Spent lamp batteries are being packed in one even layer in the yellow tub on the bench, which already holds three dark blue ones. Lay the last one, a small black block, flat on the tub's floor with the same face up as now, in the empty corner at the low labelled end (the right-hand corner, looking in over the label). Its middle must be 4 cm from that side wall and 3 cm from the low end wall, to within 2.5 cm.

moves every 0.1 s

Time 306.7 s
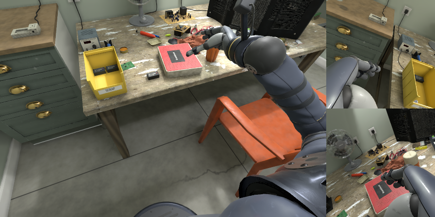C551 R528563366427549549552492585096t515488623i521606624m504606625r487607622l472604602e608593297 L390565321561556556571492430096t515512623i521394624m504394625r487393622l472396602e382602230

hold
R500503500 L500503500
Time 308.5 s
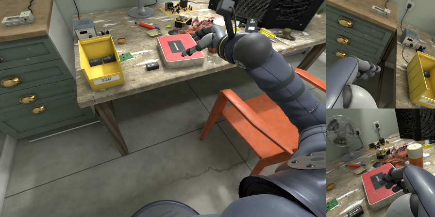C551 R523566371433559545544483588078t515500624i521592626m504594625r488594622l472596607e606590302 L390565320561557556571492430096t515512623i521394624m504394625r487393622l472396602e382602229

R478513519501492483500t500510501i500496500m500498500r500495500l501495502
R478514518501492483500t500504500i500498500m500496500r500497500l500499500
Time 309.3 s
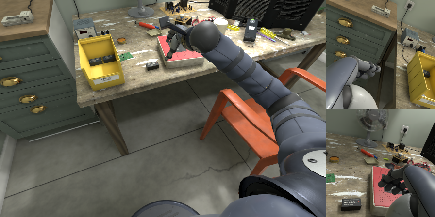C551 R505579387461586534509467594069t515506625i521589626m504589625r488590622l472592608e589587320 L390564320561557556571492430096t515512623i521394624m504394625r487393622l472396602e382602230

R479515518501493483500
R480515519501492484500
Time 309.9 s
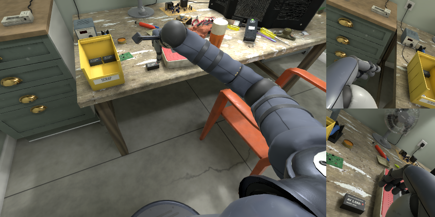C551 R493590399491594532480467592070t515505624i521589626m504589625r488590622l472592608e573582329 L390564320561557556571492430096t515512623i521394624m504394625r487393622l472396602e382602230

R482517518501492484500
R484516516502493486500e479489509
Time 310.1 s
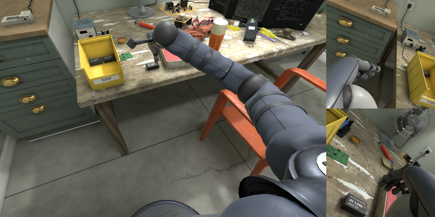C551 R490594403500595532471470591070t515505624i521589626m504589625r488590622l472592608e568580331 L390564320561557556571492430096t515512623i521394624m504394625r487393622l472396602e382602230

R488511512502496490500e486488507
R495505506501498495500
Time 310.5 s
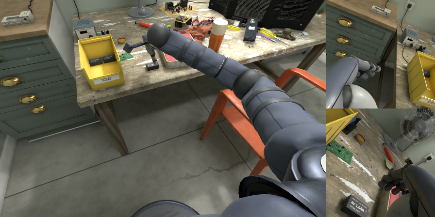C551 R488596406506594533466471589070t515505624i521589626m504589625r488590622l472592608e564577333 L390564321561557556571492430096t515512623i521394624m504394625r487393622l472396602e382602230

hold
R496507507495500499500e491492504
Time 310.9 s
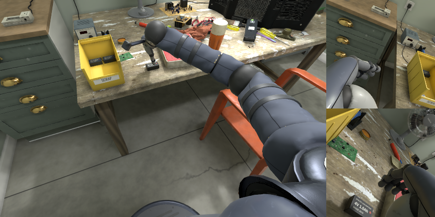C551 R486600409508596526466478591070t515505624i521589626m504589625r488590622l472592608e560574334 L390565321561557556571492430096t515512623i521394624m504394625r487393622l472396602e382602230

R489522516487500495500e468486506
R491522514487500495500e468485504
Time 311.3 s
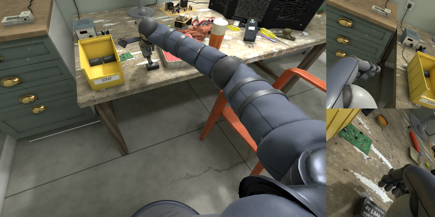C551 R483610414515599506465499594070t515505624i521589626m504589625r488590622l472592608e547569336 L390565321561557556571492430096t515512623i521394624m504394625r487393622l472396602e382602229

R499517502
R500514500500500500500
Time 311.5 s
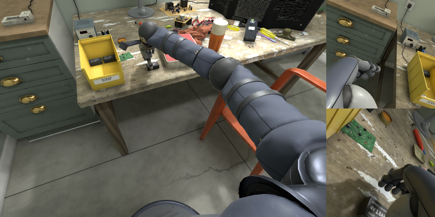C551 R483614414515599506465500594070t515505624i521589626m504589625r488590622l472592608e545570336 L390565321561557556571492430096t515512623i521394624m504394625r487393622l472396602e382602229

R500510500
R500505500
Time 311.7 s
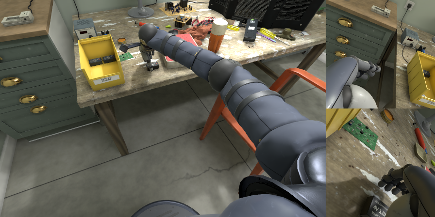C551 R483616414515599506465500594070t515505624i521589626m504589625r488590622l472592608e545570335 L390565321561557556571492430096t515512623i521394624m504394625r487393622l472396602e382602229

hold
hold
hold
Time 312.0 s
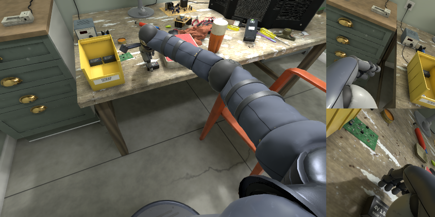C551 R483616414515599506465500594070t515505624i521589626m504589625r488590622l472592608e545571335 L390565321561557556571492430096t515512623i521394624m504394625r487393622l472396602e382602229

Rt501508500i500487500m500490500
Ri502493501m499494502
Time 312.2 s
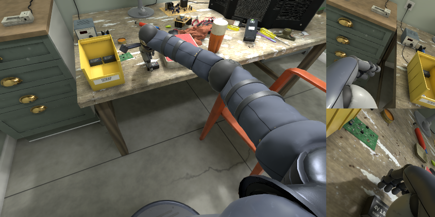C551 R483616414515599506465500594065t515506625i521586626m504587625r488590622l472592608e545571335 L390565321561557556571492430096t515512623i521394624m504394625r487393622l472396602e382602229

Rt501507500i503492501m499491501
Ri502493501m499491500
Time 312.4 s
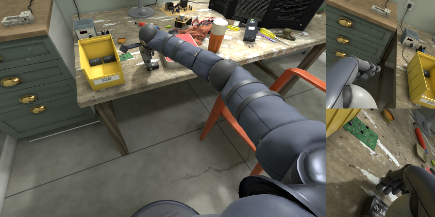C551 R483616414515599506465500594053t516512624i523579627m503580627r488590622l472592608e545571335 L390565321561557556571492430096t515512623i521394624m504394625r487393622l472396602e382602229

Ri500492500m500490499
Ri499491500m500490499
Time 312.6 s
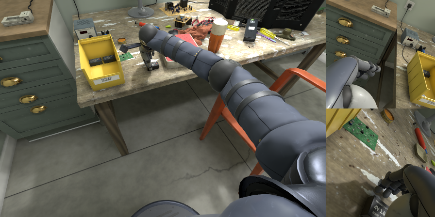C551 R483616414515599506465500594046t516513624i523574627m503573626r488590622l472592608e545571335 L390565321561557556571492430096t515512623i521394624m504394625r487393622l472396602e382602229

Ri499491500m501491499
Ri499491499m501491498
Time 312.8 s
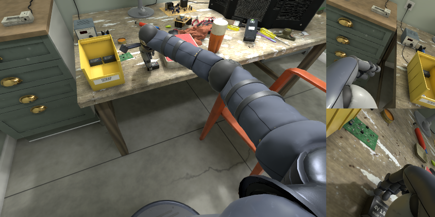C551 R483616414515599506465500594040t516513625i522568627m504567625r488590622l472592608e545571335 L390565321561557556571492430096t515512623i521394624m504394625r487393622l472396602e382602229

Ri499490498m501491498
Ri499490498m500491498
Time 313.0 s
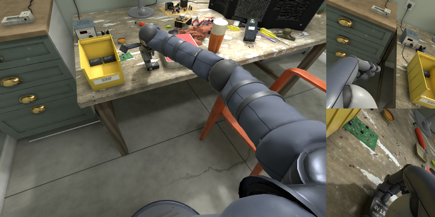C551 R483616414515599506465500594034t516513625i522561626m504562624r488590622l472592608e545571335 L390565321561557556571492430096t515512623i521394624m504394625r487393622l472396602e382602229

Ri499491498m500492498
Ri499492498m500491498
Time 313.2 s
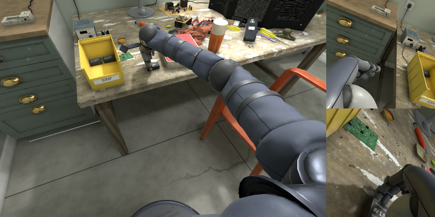C551 R483616414515599506465500594032t516511625i521557625m504558623r488590622l472592608e545571335 L390565321561557556571492430096t515512623i521394624m504394625r487393622l472396602e382602229

R500500500t500502500i499491497m500491497
Rt500506499i500491497m500491496
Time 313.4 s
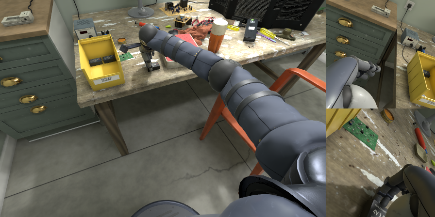C551 R483616414515599506465500594031t516509625i521554624m504554623r488590622l472592608e545571335 L390565321561556556571492430096t515512623i521394624m504394625r487393622l472396602e382602229

Rt500510499i500491497m501490495
Rt500515499i500491497m501490495
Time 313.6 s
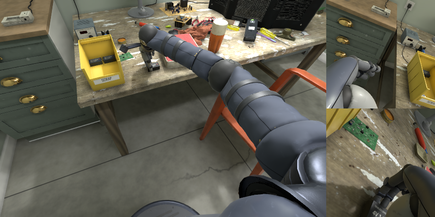C551 R483616414515599506465500594030t516507624i521552624m504552622r488590622l472592608e545571335 L390565320561557556571492430096t515512623i521394624m504394625r487393622l472396602e382602229

Rt500520498i499491496m501490494
hold
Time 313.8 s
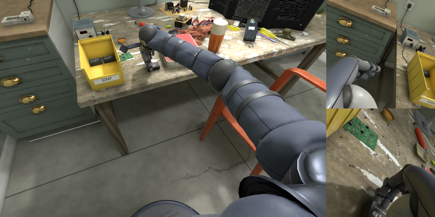C551 R483616414515599506465500594029t516507624i521551624m503551621r488590622l472592608e545571335 L390565321561557556571492430096t515512623i521394624m504394625r487393622l472396602e382602229

hold
R500499500t498508500i499498499m502496498
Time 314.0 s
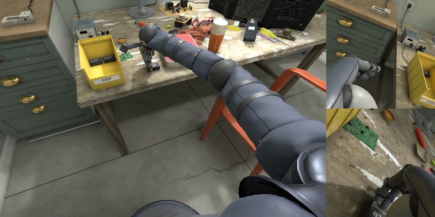C551 R483616414515599506465500594029t516507624i521551623m503551621r488590622l472592608e545571335 L390565320561557556571492430096t515512623i521394624m504394625r487393622l472396602e382602229

R500497500t498513500i499496498m502494497
R500493500t498519500i499494498m502491496
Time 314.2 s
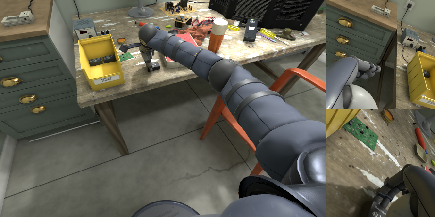C551 R483615414515599506465500594030t516507624i520552623m504551622r488590622l472592608e545571335 L390565320561557556571492430096t515512623i521394624m504394625r487393622l472396602e382602229

R500489499t498521499i499492497m501490494
R499482499t498523498i500491496
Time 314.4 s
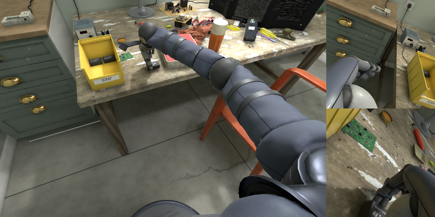C551 R483613414515599506465500594029t515508625i520551624m506551622r488590622l472592608e545570336 L390565320561557556571492430096t515512623i521394624m504394625r487393622l472396602e382602229

R499476500t498525498i500490495
R497467499
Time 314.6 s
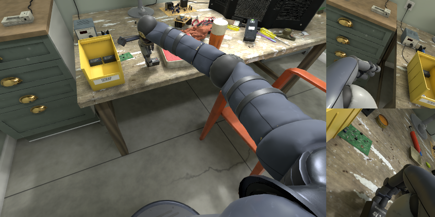C551 R482607414515599506465500594029t514508625i521551623m507551622r488590622l472592608e545567336 L390565320561557556571492430096t515512623i521394624m504394625r487393622l472396602e382602229

R495459497
R492452496
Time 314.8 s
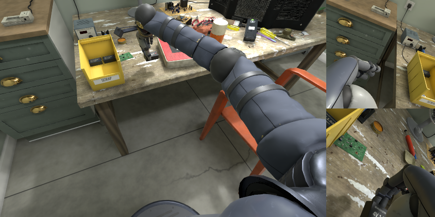C551 R481598414515599506465500594029t514508625i521551623m507551622r488590622l472592608e544563337 L390565320561557556571492430096t515512623i521394624m504394625r487393622l472396602e382602229

R488451494
R478456490
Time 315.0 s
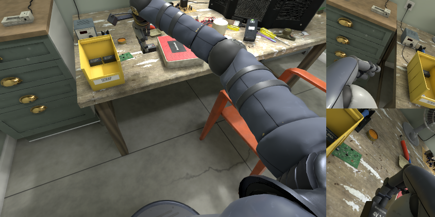C551 R478587412515599506465500594029t514508625i521551623m507551622r488590622l472592608e542558337 L390565321561557556571492430096t515512623i521394624m504394625r487393622l472396602e382602229

R467464484
R459475480
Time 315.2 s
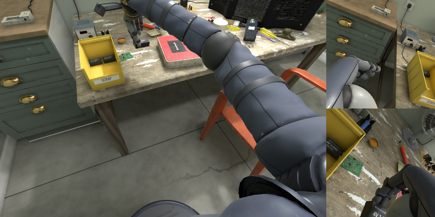C551 R470580409515599506465500594029t514508625i521551623m507551622r488590622l472592608e536553337 L390565320561557556571492430096t515512623i521394624m504394625r487393622l472396602e382602229

R455484479500500499500
R453491478
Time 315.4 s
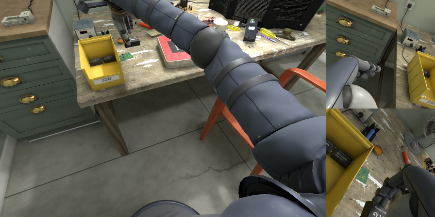C551 R460578404516599506465500594029t514508625i521551623m507551622r488590622l472592608e528549335 L390565321561557556571492430096t515512623i521394624m504394625r487393622l472396602e382602229

R453495478
R455499478e461488483
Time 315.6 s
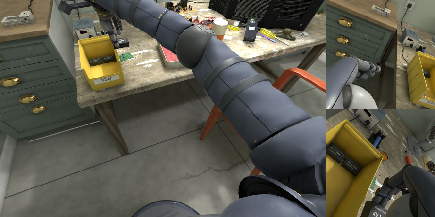C551 R452577400516599506465500594029t514508625i521551623m507551622r488590622l472592608e520547332 L390565321561557556571492430096t515512623i521394624m504394625r487393622l472396602e382602229

R460501480e466486482
R468501485e471486482
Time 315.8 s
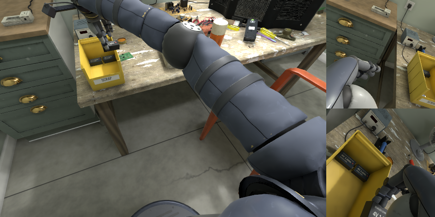C551 R442577395516599506465500594029t514508625i521551623m507551622r488590622l472592608e512544328 L390564321561556556571492430096t515512623i521394624m504394625r487393622l472396602e382602230

R478500490e477490485
R488499494e487495491
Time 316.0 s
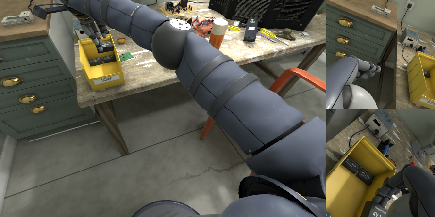C551 R438577393516599506465500594029t514508625i521551623m507551622r488590622l472592608e507542325 L390565321561557556571492430096t515512623i521394624m504394625r487393622l472396602e382602230

hold
hold
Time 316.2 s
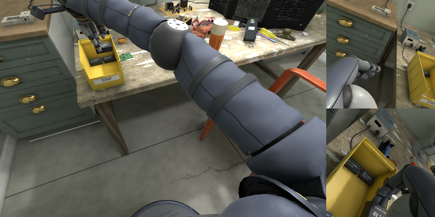C551 R437577393516599506465500594029t514508625i521551623m507551622r488590622l472592608e505541324 L390565321561557556571492430096t515512623i521394624m504394625r487393622l472396602e382602229

hold
R501511501500501499500
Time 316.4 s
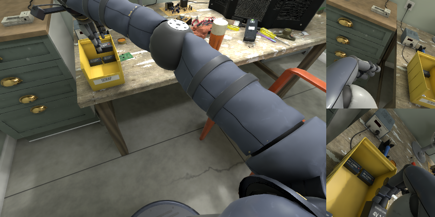C551 R437578393516599506465500594029t514508625i521551623m507551622r488590622l472592608e505541324 L390565320561557556571492430096t515512623i521394624m504394625r487393622l472396602e382602229

R501522503499501498500
R501532504498502498500
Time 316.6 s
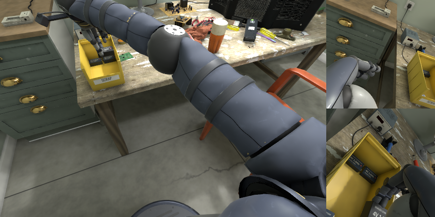C551 R437584394518598505466502594029t514508625i521551623m507551622r488590622l472592608e504544323 L390565320561557556571492430096t515512623i521394624m504394625r487393622l472396602e382602229

R502536504499503497500
R502538502499503497500
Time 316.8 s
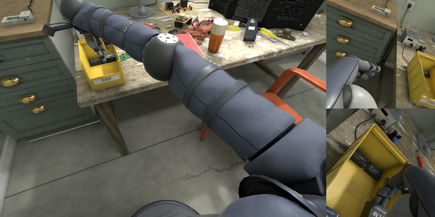C551 R438592395520598503468503595029t514508625i521551623m507551622r488590622l472592608e501547322 L390565320561557556571492430096t515512623i521394624m504394625r487393622l472396602e382602229

R501535501499502498500
R501532500
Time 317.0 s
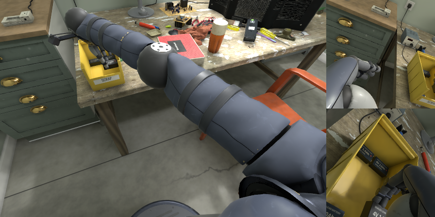C551 R438600395521598502469504595029t514508625i521551623m507551622r488590622l472592608e499550319 L390565321561557556571492430096t515512623i521394624m504394625r487393622l472396602e382602229

R501528499500500499500
R502524500
